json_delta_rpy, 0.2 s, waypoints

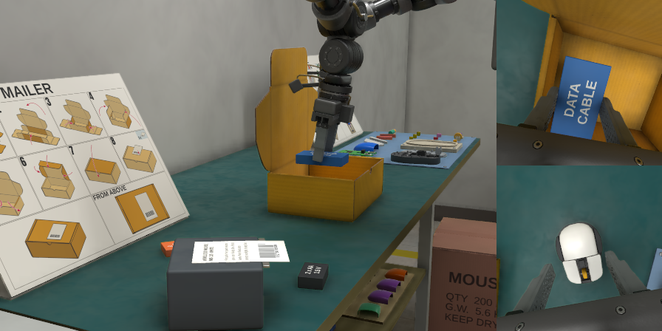R 601 -394 126, 24 8 -97, 33 -94 0, 70. L 466 1 127, 17 1 -99, -2 -100 -1, 55. Base. Camera 86 1289 379, 39 -90 -20, -92 -39 -1

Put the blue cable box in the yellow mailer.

{"right": {"position": {"x": 0.5, "y": 1.3, "z": 2.1}, "rotation": {"roll": -0.1, "pitch": -0.1, "yaw": -0.1}}, "left": {"position": {"x": 0.5, "y": -8.7, "z": 1.8}, "rotation": {"roll": -0.5, "pitch": -0.2, "yaw": -1.0}, "grip": 0.48}}
